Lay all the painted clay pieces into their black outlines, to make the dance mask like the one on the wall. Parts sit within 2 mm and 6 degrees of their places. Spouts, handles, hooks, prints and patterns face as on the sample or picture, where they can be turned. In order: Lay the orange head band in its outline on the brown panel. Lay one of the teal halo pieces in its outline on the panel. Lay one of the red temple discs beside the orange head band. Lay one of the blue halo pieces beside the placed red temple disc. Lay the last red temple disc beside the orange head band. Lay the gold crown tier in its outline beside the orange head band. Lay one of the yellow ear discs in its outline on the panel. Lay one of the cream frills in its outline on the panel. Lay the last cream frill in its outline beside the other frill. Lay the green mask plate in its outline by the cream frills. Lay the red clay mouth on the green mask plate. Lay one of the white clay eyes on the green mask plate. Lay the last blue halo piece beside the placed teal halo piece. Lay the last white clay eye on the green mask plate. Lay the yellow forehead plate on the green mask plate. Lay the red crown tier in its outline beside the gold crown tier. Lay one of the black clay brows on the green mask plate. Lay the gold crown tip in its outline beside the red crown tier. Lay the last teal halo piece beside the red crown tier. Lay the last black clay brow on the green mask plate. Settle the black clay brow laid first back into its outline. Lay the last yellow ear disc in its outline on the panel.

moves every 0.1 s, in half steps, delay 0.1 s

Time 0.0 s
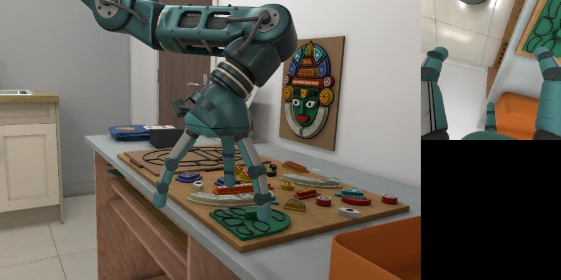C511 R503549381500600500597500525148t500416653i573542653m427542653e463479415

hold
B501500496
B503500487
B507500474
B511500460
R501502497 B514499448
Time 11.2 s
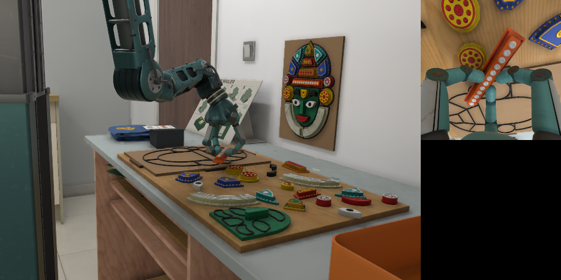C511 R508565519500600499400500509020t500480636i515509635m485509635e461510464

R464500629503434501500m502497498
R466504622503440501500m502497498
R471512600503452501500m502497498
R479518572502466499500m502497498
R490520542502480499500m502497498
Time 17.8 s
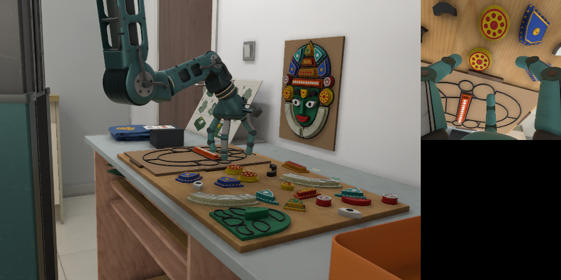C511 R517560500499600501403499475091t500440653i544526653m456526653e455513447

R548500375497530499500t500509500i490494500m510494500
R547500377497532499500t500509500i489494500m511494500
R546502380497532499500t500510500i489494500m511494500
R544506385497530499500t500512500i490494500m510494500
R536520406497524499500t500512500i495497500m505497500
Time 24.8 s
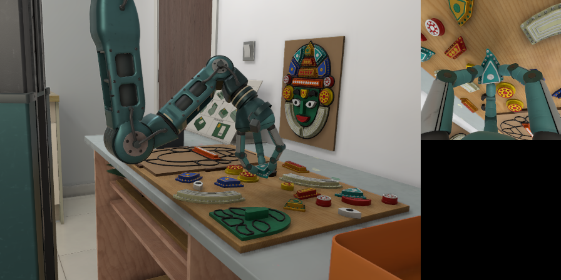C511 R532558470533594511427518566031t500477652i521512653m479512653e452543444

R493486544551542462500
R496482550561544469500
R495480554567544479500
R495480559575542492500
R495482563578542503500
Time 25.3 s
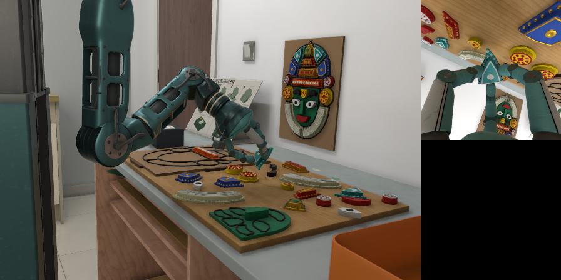C511 R532553484565568533462491592030t500477652i521512653m479512653e447542438

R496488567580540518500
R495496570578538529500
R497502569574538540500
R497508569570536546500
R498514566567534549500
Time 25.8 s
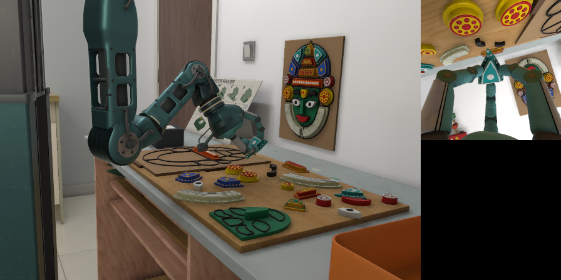C511 R530551502568554550505429570030t500477652i521512653m479512653e454542446

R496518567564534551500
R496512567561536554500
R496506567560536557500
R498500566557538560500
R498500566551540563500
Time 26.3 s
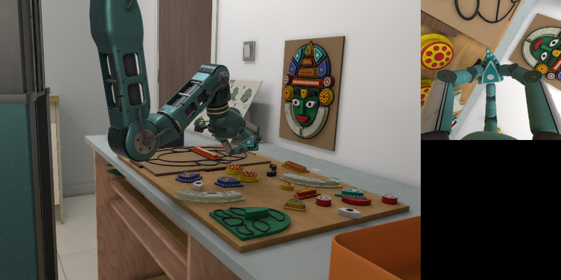C511 R529555520560554559558420514030t500477652i521512653m479512653e462542452

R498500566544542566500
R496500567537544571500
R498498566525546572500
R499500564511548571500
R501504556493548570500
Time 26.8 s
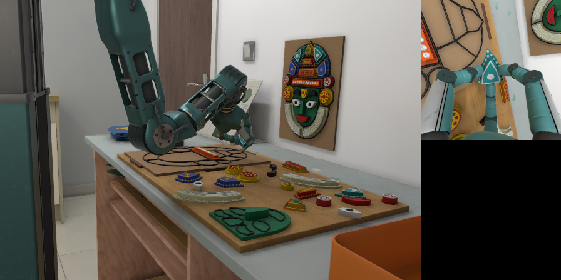C511 R528555537546569556588471463030t500477652i521512653m479512653e473538462

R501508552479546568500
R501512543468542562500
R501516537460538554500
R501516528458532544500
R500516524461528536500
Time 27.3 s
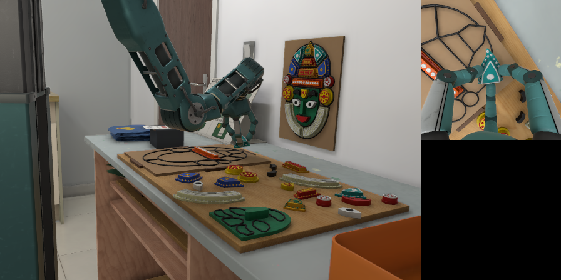C511 R527559549515597521573503432030t500477652i521512653m479512653e489524482

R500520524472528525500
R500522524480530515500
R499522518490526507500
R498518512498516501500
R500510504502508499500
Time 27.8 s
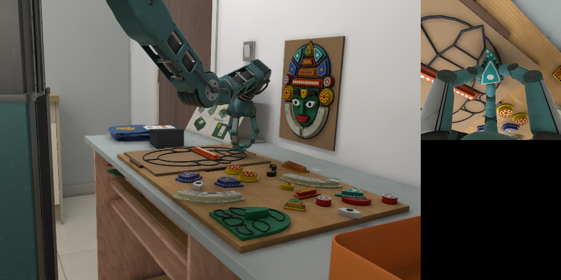C511 R527564554500600499554499416030t500477652i521512653m479512653e493516490

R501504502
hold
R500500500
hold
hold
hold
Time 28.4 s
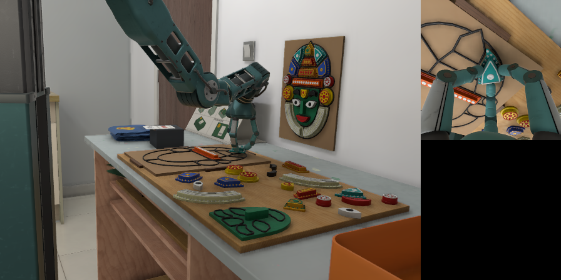C511 R527565554500600500552500415030t500477652i521512653m479512653e493517490

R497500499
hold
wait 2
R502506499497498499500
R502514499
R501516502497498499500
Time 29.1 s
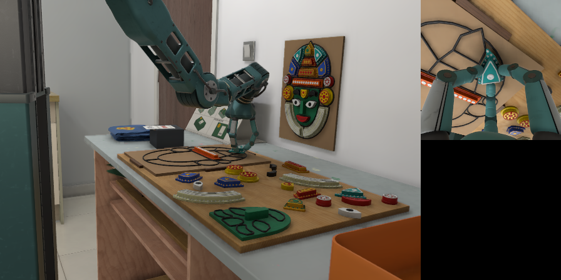C511 R526566554501600499553499415030t500477652i521512653m479512653e493517490

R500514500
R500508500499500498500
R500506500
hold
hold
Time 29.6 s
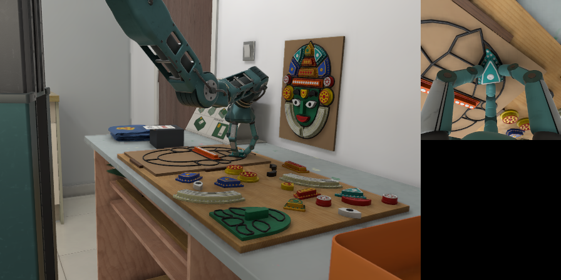C511 R526569554502600498553497415030t500477652i521512653m479512653e492517490

hold
Rt500504499i493496497m507496497
Rt500501499i497498498m503498498
Rt500498500i501500499m499500499
Rt500497501i502501500m498501500
Rt500497500i502501500m498501500
Rt500498500
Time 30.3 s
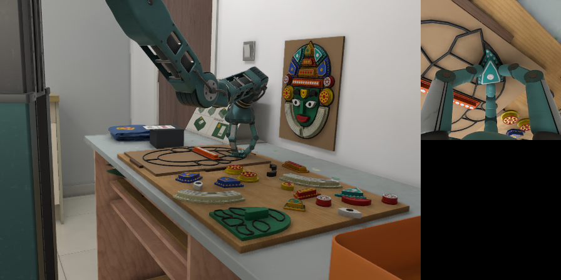C511 R526569554502600498553497415034t500474653i522513652m478513652e492517490

hold
hold
R500494500t500499500i502501500m498501500
R500486500
R503474497
R504460494500502500500
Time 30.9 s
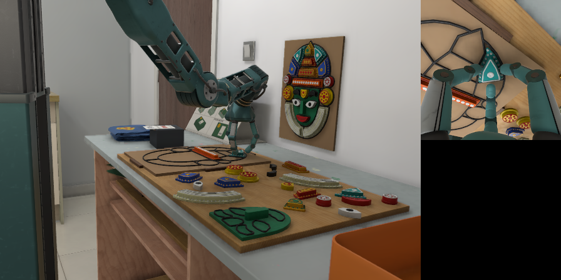C511 R527566554502600498553497415039t500472652i524514652m476514653e492516490

R518458477500512500500
R539470450503526501500
R559486424503538501500
R571496408501546502500
R578500399500552500500
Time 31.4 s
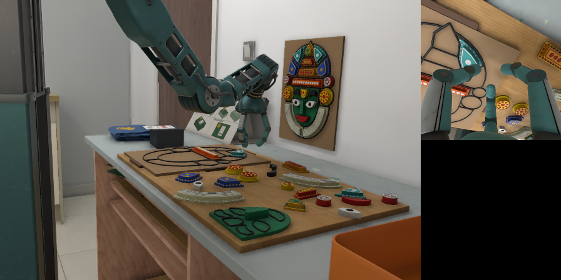C511 R538560540501600499530499405039t500472652i524514652m476514653e495521482

R581500395500556500500
R581500395500556500500
R583500394500556500500
R583500394500556500500
R583500394500554500500
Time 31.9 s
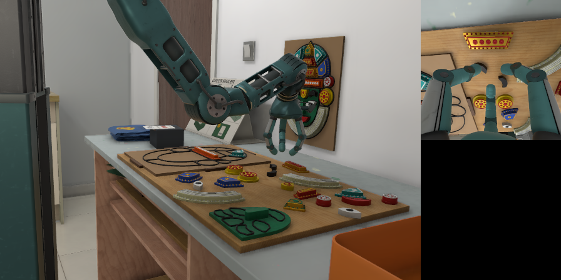C511 R560560512500600500479500402039t500472652i524514652m476514653e500524467

R581500395499554498500
R583500394499554498500
R584500396499554498500
R584500396499552498500
R581500395497552499500
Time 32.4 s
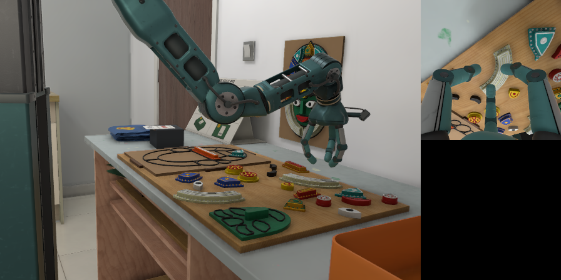C511 R581560484500600500435500424039t500472652i524514652m476514653e508520456

R581500395499550498500
R580502398499548498500
R575508402500544500500
R563516420499536498500
R545526443499526498500
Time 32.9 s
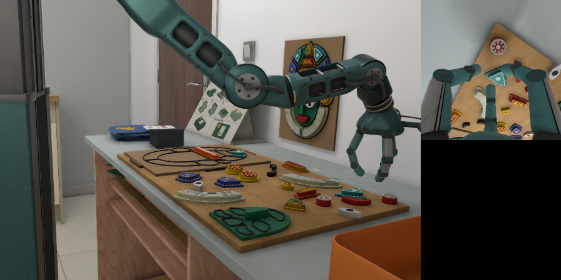C511 R601561458499600501410500457039t500472652i524514652m476514653e520509447

R526530469499514498500
R511524486497506499500
R504516498
hold
R499502503
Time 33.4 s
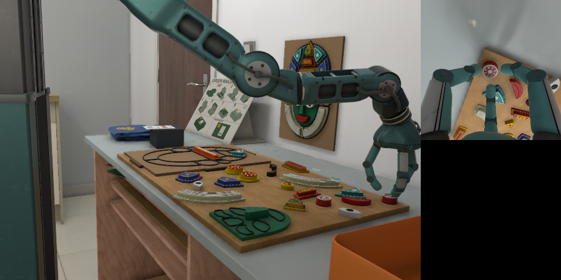C511 R605567454500600499407499463039t500472652i524514652m476514653e523506446

hold
hold
R500500500
R500502500
R500508500502502499500
R500516500
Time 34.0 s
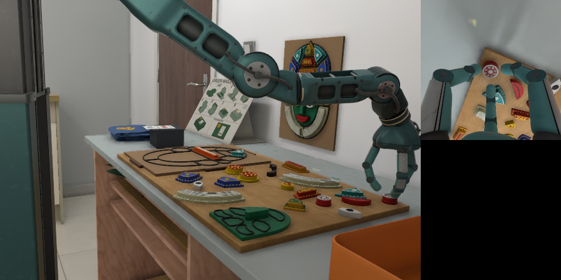C511 R605567454500600499407500463039t500472652i524514652m476514653e522506446

R500520500
R502516499t500503500i498499500m503499500
R500512500t500505500i496497500m504497500
R500506500
Rt500505500i496497500m505497500
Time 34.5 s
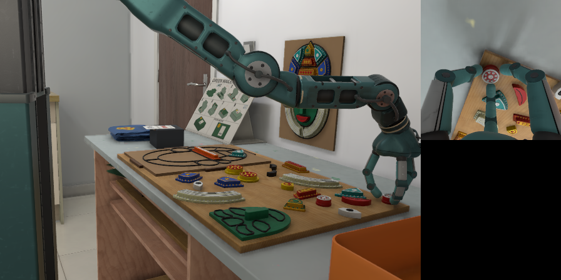C511 R605571454500600500407500464033t500476652i522513653m478513653e523506446

R500500500t500504500i496497500m504497500
Rt500503499i496498498m504498498
Rt500504498i494497497m506497497
hold
hold
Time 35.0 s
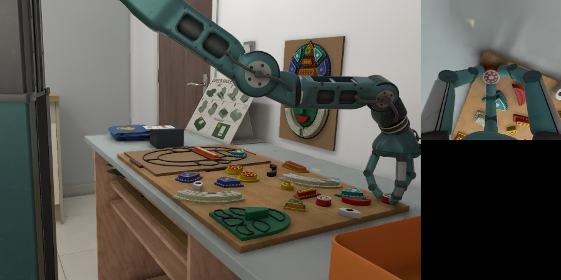C511 R605571454500600500407500464026t500479652i519511652m481511652e523506446

hold
hold
Rt500503499i497498499m504498498
R501500502
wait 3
R500494500
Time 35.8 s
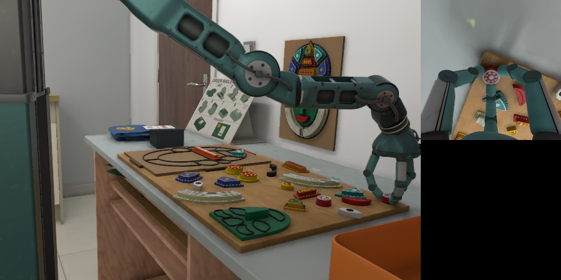C511 R605571454500600500407500464027t500479652i519511652m481511652e523505446

R500484500
R498472501
R497462503500498500500
R486462517500494500500
R470466532500490500500
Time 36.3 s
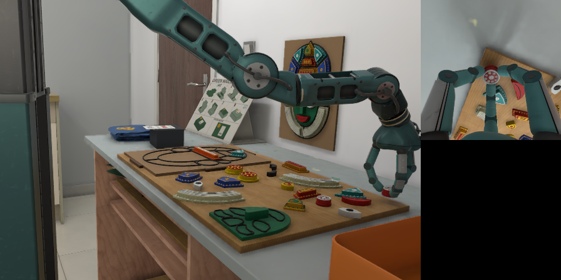C511 R605565455501600500407501463027t500479652i519511652m481511652e521508446

R449478553499484503500
R434486570501478502500i495497498m505497498
R421494584500474500500t500504498m505496498
R416498589500470500500i494496497m506496498
R414500592501468502500
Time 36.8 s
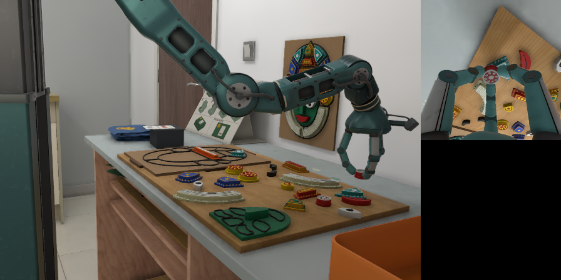C511 R589561472501600500416501446026t500479652i519511652m481511652e509521453

R414500592501466502500
R414500592501464502500i495497498
R415500591501464502500
R414500592501464502500
R414500592500462500500i496497498m505497498
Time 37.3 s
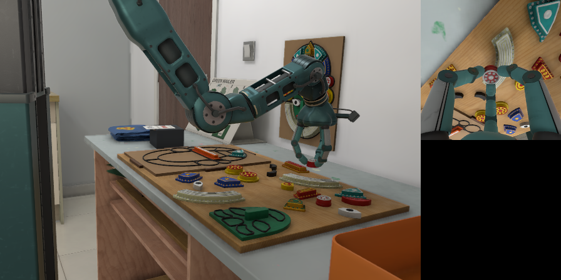C511 R566560496500600500437500422026t500479652i519511652m481511652e496528461

R414500592500462500500i495497498m505496498
R414500592501460502500
R414500592501460502500
R414500592501460502500m506496497
R414500592501460502500
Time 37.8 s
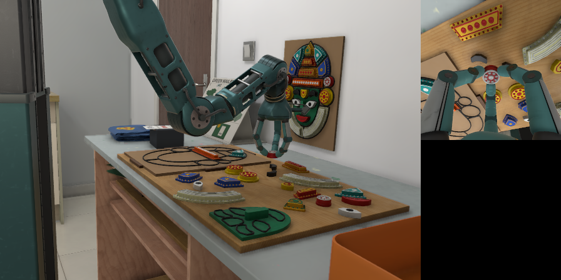C511 R543561520500600500468500405026t500479652i519511652m481511652e487531470

R415500591500460500500
R414500592501460502500
R414500592501462502500
R414500592501462502500
R414500592502462499500
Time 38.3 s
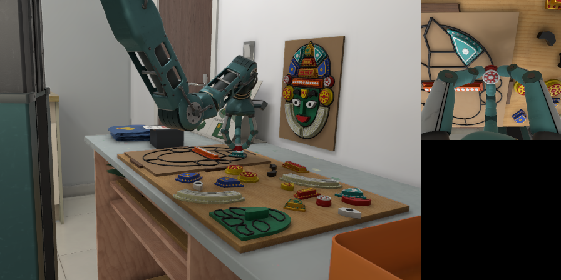C511 R522561542500600499500499400026t500479652i519511652m481511652e483529479

R414498592502462499500
R414498592501464502500
R417500590501466502500
R421504584503468501500
R434510570503474501500
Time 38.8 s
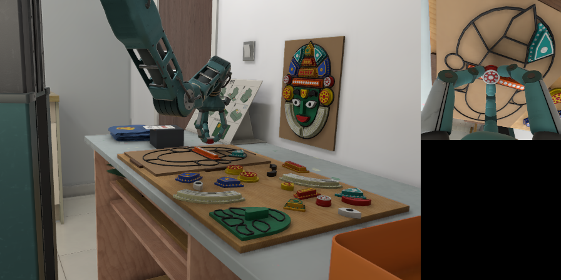C511 R497561569500600499537499407026t500479652i519511652m481511652e476520496

R451516552502482499500
R470518531500490500500
R487516515501494502500
R496510506
R500504500
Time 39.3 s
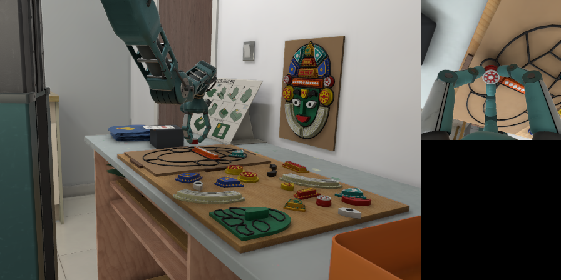C511 R487565579500600499548500412026t500479652i519511652m481511652e474516502

hold
hold
R500506500502502499500
R500514500i495496498m505496498
R500518500i495496498m505496498
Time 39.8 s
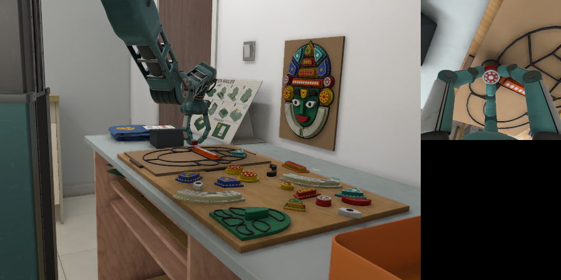C511 R487566579500600501547501412026t500479652i519511652m481511652e473517501

R500516500i495496498m505496498
R500510500i495496498m505495498
R500506500i495496498m505495498
Ri495496498m505495497
Ri495496498m506495497
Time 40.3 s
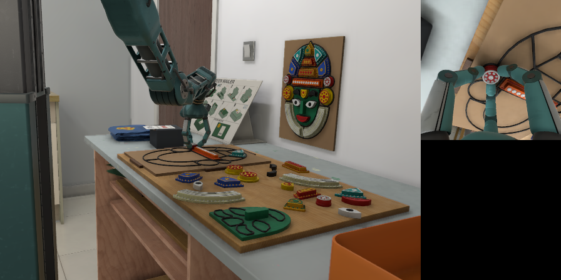C511 R487569579500600501547501412026t500479651i519511652m481511653e473517501

Ri495496498m506495497
Ri495496497m505495497
Rt500503499i496497498m504496498
Rt500501500i499499500m501499500
Rt500499500i501500500m499500500
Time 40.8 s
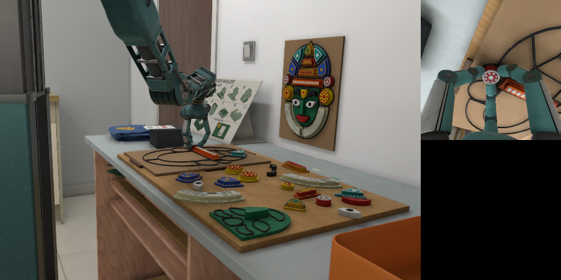C511 R487569579500600501547501412026t500479652i519511652m481511652e473517501

Rt500499500i501501500m499501500
Rt500498500i502501500m498501500
hold
hold
hold
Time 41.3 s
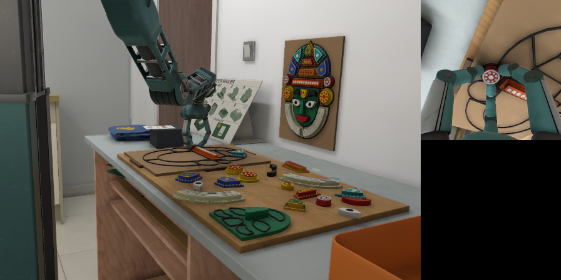C511 R487569579500600501547501412031t500477652i521512652m480512652e473517501

R499498498t500499500i501501500m498501500
R499492498m497502500
R500482500t500498500
R502468499i501501500
R501458493t500496500i503502500m498501500
